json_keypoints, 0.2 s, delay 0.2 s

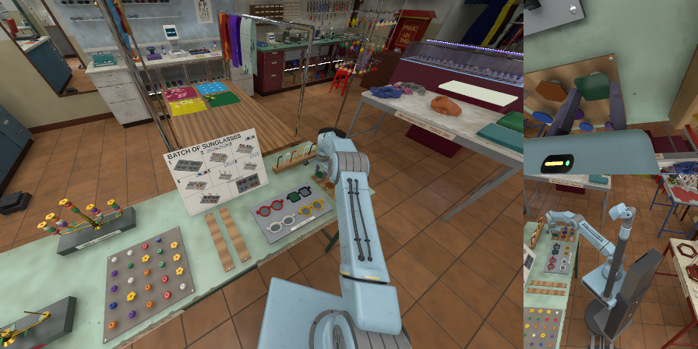R 752 82 40, 0 0 -100, 72 69 0, 44. Base. Head 15 46. Camera 18 205 713, 67 18 -72, 26 -97 0
{"arm": {"points": [751.8, 81.8, 160.2, 728.4, 59.8, 40.2, 774.7, 104.2, 40.2]}, "base": [0.0, 0.0, 0.000], "head": [0.258, 0.802]}

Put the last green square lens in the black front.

{"arm": {"points": [692.3, 115.6, 167.4, 670.8, 94.9, 47.5, 713.5, 136.6, 47.4]}, "head": [0.256, 0.802]}
